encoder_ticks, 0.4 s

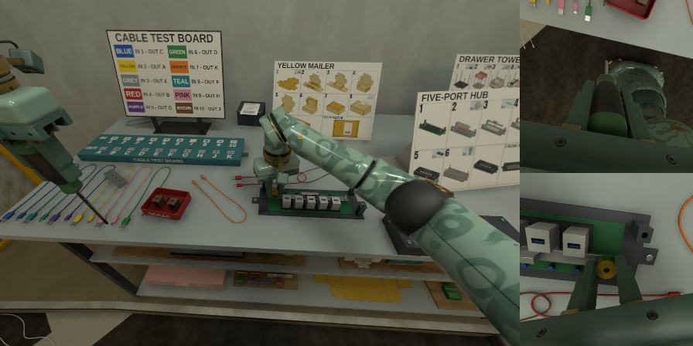R joints 81 5 -68 68 -160 125 173, 562 -20 40, 0 0 -100, -34 94 0, 21. L joints 146 69 -110 120 162 -129 96, 382 322 264, 0 0 -100, -2 -100 0, 29. Torso joints 275. Base. Camera 176 4 466, 74 4 -68, 5 -100 0
2965,2107,1275,2821,228,3471,4012,21,3714,2828,800,3410,3891,586,3142,29,275,0,0,2048

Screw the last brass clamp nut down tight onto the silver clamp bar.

2964,2107,1276,2822,227,3471,4015,31,3714,2828,800,3411,3891,586,3142,19,275,0,0,2048
